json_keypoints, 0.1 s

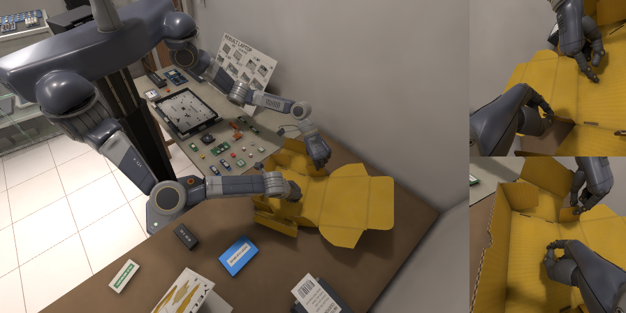R 593 58 16, -4 -7 -100, 45 89 -8, 0, tips 33 78 94, 29 109 122, 5 40 64, -10 37 59, -22 37 55. L 663 224 77, 37 4 -93, -62 76 -21, 0, tips 12 -43 123, 19 -53 125, 6 -44 66, -10 -40 58, -21 -40 53. Base. Camera 648 -389 805, -32 53 -78, 87 50 -2
{"right": {"points": [598.3, 66.9, 136.1, 588.5, 49.5, 17.3, 597.5, 67.3, 15.7], "thumb": [32.5, 78.2, 94.0], "index": [29.0, 109.3, 121.9], "middle": [5.3, 40.4, 64.1], "ring": [-10.1, 37.1, 59.0], "little": [-21.6, 37.4, 54.7]}, "left": {"points": [617.9, 218.3, 188.6, 656.7, 231.2, 75.4, 669.0, 216.0, 79.6], "thumb": [12.0, -42.5, 122.9], "index": [18.7, -52.9, 124.6], "middle": [6.4, -43.7, 65.8], "ring": [-9.6, -39.8, 58.4], "little": [-21.2, -39.6, 52.9]}, "base": [0.0, 0.0, 0.000]}

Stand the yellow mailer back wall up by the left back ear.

{"right": {"points": [597.5, 68.4, 122.4, 585.0, 44.5, 5.1, 594.0, 62.1, 2.2], "thumb": [32.9, 77.4, 94.0], "index": [26.1, 99.3, 124.9], "middle": [5.3, 40.4, 64.0], "ring": [-10.2, 37.3, 58.7], "little": [-21.3, 37.4, 54.7]}, "left": {"points": [592.5, 214.2, 187.9, 630.8, 226.9, 74.5, 643.1, 211.7, 78.7], "thumb": [20.0, -58.2, 117.0], "index": [20.1, -35.7, 116.6], "middle": [6.4, -43.7, 64.2], "ring": [-9.6, -40.7, 56.7], "little": [-21.0, -40.4, 52.0]}, "base": [-0.1, 0.0, 0.000]}
